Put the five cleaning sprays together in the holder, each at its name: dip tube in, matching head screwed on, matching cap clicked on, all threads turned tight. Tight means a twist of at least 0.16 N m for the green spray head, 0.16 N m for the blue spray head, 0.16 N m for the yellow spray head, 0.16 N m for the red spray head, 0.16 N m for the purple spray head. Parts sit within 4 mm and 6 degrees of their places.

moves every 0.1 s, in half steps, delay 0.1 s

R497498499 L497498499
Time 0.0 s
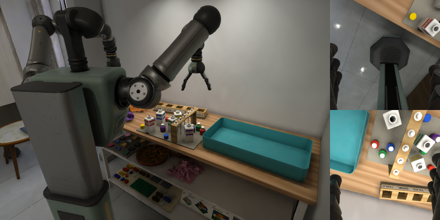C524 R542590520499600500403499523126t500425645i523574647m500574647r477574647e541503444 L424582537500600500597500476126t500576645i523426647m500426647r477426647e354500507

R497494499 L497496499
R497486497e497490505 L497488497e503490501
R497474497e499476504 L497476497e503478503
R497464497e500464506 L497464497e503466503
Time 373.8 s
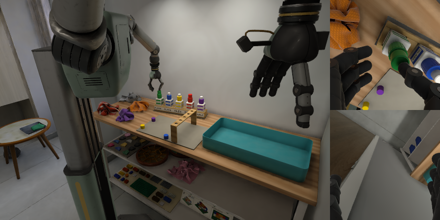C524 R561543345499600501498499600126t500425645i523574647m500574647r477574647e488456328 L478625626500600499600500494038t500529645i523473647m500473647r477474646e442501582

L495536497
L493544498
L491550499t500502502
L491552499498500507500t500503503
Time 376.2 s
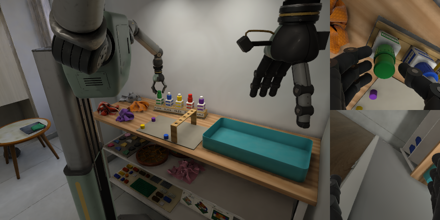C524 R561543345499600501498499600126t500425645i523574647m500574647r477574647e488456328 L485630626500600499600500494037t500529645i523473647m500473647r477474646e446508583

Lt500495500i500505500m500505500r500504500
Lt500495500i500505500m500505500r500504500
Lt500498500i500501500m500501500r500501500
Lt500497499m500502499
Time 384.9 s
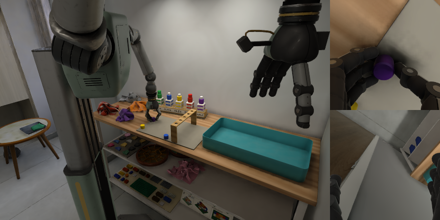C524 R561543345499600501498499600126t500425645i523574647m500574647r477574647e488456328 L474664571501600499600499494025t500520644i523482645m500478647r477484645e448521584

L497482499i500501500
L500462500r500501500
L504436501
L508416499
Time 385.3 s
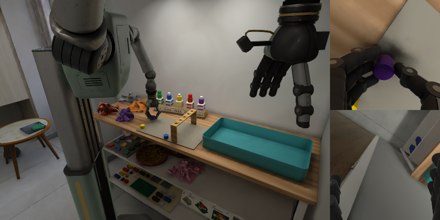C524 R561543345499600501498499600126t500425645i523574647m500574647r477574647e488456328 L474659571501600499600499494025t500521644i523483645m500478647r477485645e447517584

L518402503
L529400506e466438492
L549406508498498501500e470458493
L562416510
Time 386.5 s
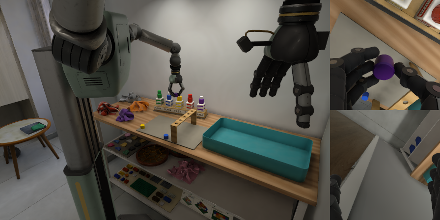C524 R561543345499600501498499600126t500425645i523574647m500574647r477574647e488456328 L520620580501600498600499496025t500520644i523483645m500478647r477485645e451514584

L602500516
L603498516
L601498514503498501500e606540462
L599500515e614516456
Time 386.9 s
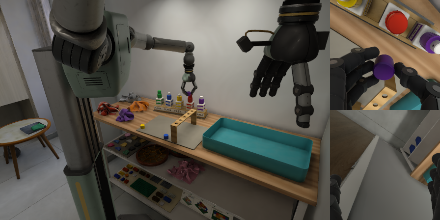C524 R561543345499600501498499600126t500425645i523574647m500574647r477574647e488456327 L545621585500600498600500497025t500520644i523483645m500478647r477485645e475532578

L591496515e607498454
L576498514e596490451
L552500511e571492459
L530504507e549496468
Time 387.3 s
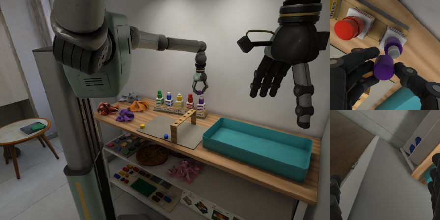C524 R562543345499600501498499600126t500425645i523574647m500574647r477574647e488456327 L562621587500600498600500497025t500520644i523483645m500478647r477485645e492531570

L509504503
hold
L496498499
Li500501500m500509498
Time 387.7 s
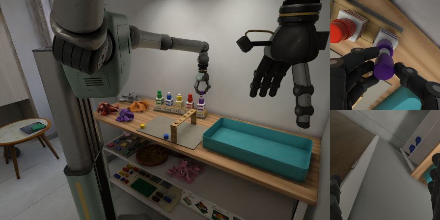C524 R561543345499600501498499600126t500425645i523574647m500574647r477574647e488456327 L564621588500600499600500497025t500520644i523483645m500478647r477485645e497531567

hold
L499504498
L497512499499500504500
L497514499500500506500
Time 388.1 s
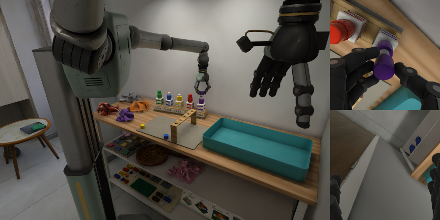C524 R561543345499600501498499600126t500425645i523574647m500574647r477574647e488456327 L565622589500600499600500497025t500521644i523484645m500478647r477485645e498531567

L499512498
L497512499501500502500
L496514499
L495516497
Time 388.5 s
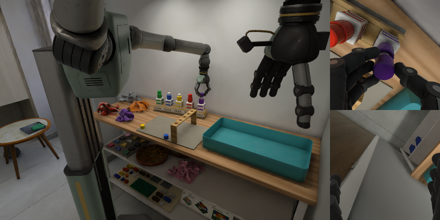C524 R561543345499600501498499600126t500425645i523574647m500574647r477574647e488456327 L565626589497600499600503497025t500521644i523484645m500478647r477485645e503533562

L495516497
L497514497
L497510497
hold
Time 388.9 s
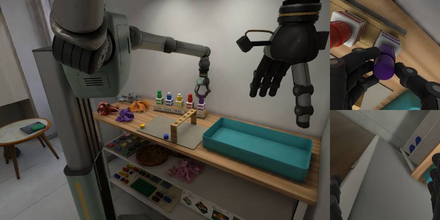C524 R561543345499600501498499600126t500425645i523574647m500574647r477574647e488456327 L565630589497600499600503497025t500521644i523484645m500478647r477485645e504535561

hold
Lt500496499m500507498r500501500
Lt500499500m500502500r500501500
Lt500501500m500499500r500499500
Li500499500
Lt500501500i500498500m500499500r500498500
Lt500501500r500498500
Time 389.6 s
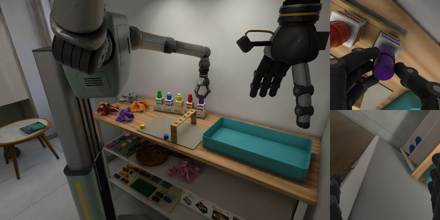C524 R561543345499600501498499600126t500425645i523574647m500574647r477574647e488456327 L565630589497600499600503497028t500522644i523483645m500476647r477485645e504535561

Lt500504500i500496500m500497500r500496500
Lt500506500i500493500m500494499r500491500
Li500492501m500496499r500491501
Lm500499499r500492501
L497496497i500496501m500501500
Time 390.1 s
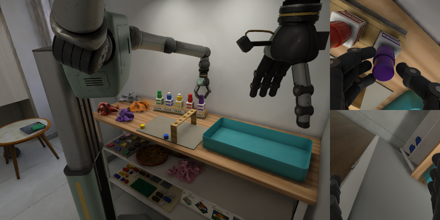C524 R561543345499600501498499600126t500425645i523574647m500574647r477574647e488456327 L565630589497600499600503497037t500527644i523476646m500472646r477477646e504535561

L497486499499500498500
L497474499499500496500t500501500
L495470497500498494500
L491470499
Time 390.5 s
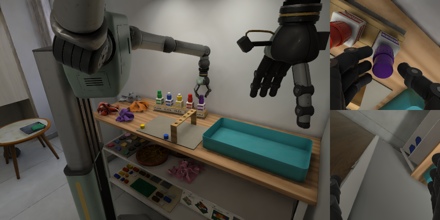C524 R561543345499600501498499600126t500425645i523574647m500574647r477574647e488456327 L565627589498600498600501497037t500528644i523474646m500473646r477474646e500533564

L479478498499500496500
L470488497
L466498498
L470504499500500500500
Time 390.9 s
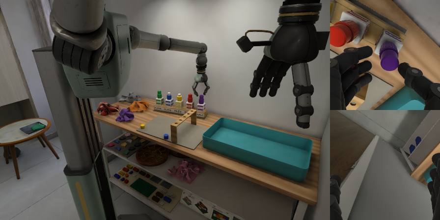C524 R561543345499600501498499600126t500425645i523574647m500574647r477574647e488456327 L561623589501600498600499498038t500528644i523474646m500473646r477474646e492531570

L480514498
L489522497
L491534499
L491542499t500499501
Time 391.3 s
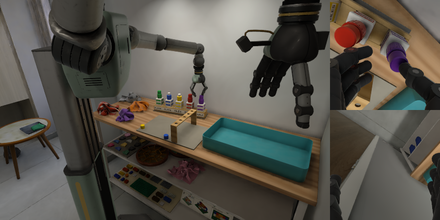C524 R561543344499600501498499600126t500425645i523574647m500574647r477574647e488456327 L558625589503600498600497498039t500530644i523474646m500473646r477474646e489532572

L489548499
L488552502t500500503
L485554500t500502504
L484550501t500503505
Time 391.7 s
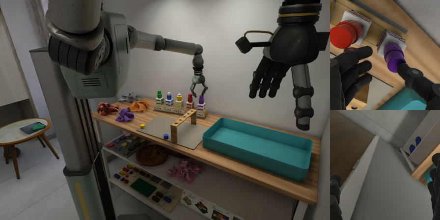C524 R560543343500600501498499600126t500425645i523574647m500574647r477574647e489456328 L559625589507600499600493498035t500526642i523474646m500473646r477474646e488533572

L484536501
L484518501t500505506
L485504500t500505505
L489494499
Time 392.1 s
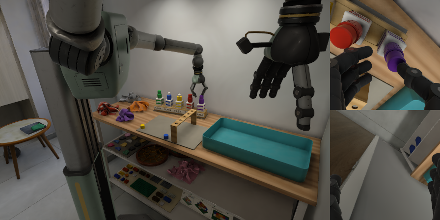C524 R561544344499600501498499600126t500425645i523574647m500574647r477574647e489456328 L559625589506600499600494498037t500527644i523474646m500473646r477474646e488532572

L506492498
L522494497
L530500495
L527504493t500499498
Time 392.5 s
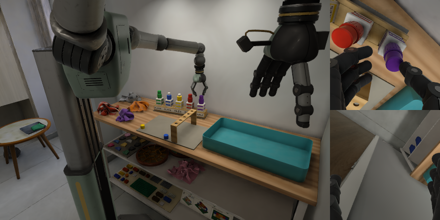C524 R561543345499600501498499600126t500425645i523574647m500574647r477574647e488456328 L562624589501600498600499498040t500531648i523474646m500473646r477474646e495532568

L513512496t500498497
L501518497
L494522500
L494522500
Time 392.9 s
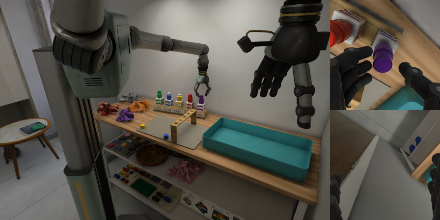C524 R562543344499600501498499600126t500425645i523574647m500574647r477574647e488456327 L565626589501600498600499498039t500529646i523474646m500473646r477474646e499533565

hold
L499504496
hold
L497498497t500497500i500503500m500503500r500503500
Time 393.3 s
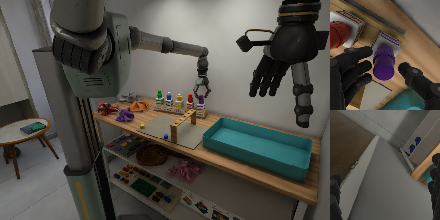C524 R561543345499600501498499600126t500425645i523574647m500574647r477574647e488456327 L565630589501600498600499498038t500529645i523474646m500473646r477474646e499535564

Lt500495500i500504500m500505500r500504500
hold
Lt500495500i500504500m500505500r500504500
Lt500495500i500504500m500505500r500504500
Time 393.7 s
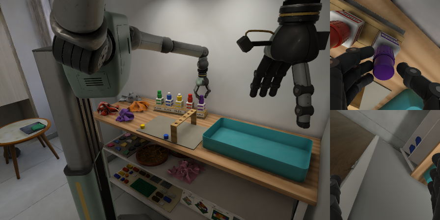C524 R561543345499600501498499600126t500425645i523574647m500574647r477574647e488456327 L564630589501600498600499498032t500526645i523477646m500476646r477477646e499535565

Li500504500r500504500
Lt500498499i500499500m500501499r500499500
Lt500495498i500500499m500502499r500500499
Lt500493497i500501499m500504498r500501499
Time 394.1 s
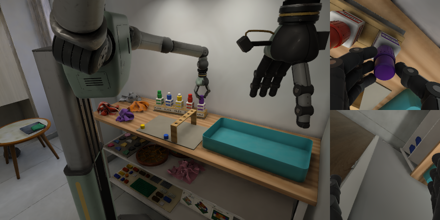C524 R561543345499600501498499600126t500425645i523574647m500574647r477574647e488456327 L565630589501600498600499498027t500522645i523479646m500478647r477479646e499535564

Lt500494498
L497496497t500494499i500503500m500507499r500503500
L497492497t500495499i500502500
L497490499
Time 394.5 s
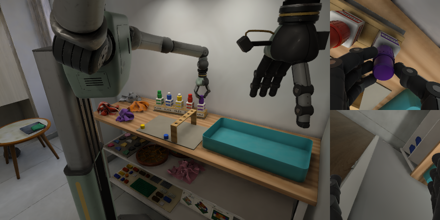C524 R561543345499600501498499600126t500425645i523574647m500574647r477574647e488456327 L565629589501600498600499498026t500520644i523482645m500477647r477482645e499535565

L497490499t500494498i500502500m500509498r500502500
L497492497
hold
hold
